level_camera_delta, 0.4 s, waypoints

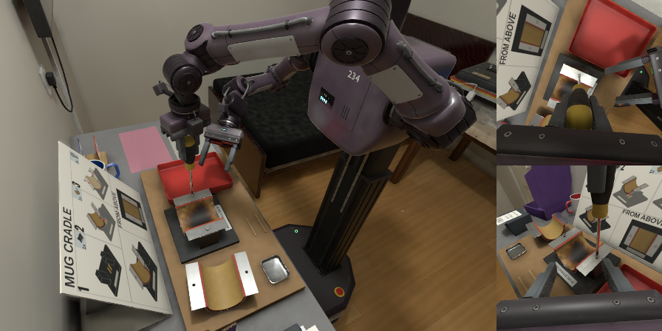R -57 566 624, -24 46 -85, -96 1 27, 70. L -117 471 561, 0 100 0, 70 0 71, 29. Base. Camera 735, 5 67 74, 100 -8 0

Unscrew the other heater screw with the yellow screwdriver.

R500500500 L500504500500609500471 B500500500
